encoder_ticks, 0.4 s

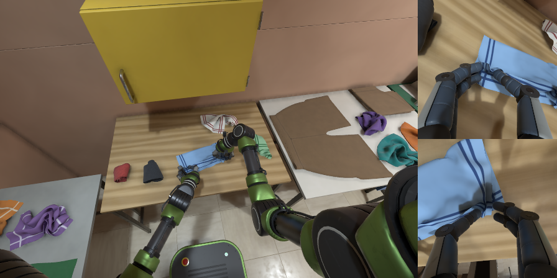R joints 1 13 82 41 -88 93, 568 -158 813, 7 1 -100, -8 -100 -2, 20, tips 0 -19 145, 12 18 147, -12 18 147. L joints -32 -13 95 -11 -13 141, 520 40 814, 75 15 -64, 38 -90 23, 20, tips 0 19 145, 12 -18 147, -12 -18 146. Torso joints 658. Base. Head -9 54. Camera 105 -11 1654, 57 -9 -81, -15 -99 0
2063,2195,2981,2513,1043,3107,20,0,-19,145,12,18,147,-12,18,147,1685,1902,3129,1918,1904,3652,20,0,19,145,12,-18,147,-12,-18,146,658,0,0,2048,1949,2668

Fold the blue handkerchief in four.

2078,2164,3053,2516,1027,3133,28,0,-23,145,12,22,147,-12,22,147,1697,1885,3199,2045,1807,3547,27,0,23,146,12,-21,147,-12,-22,147,658,0,0,2048,1949,2667
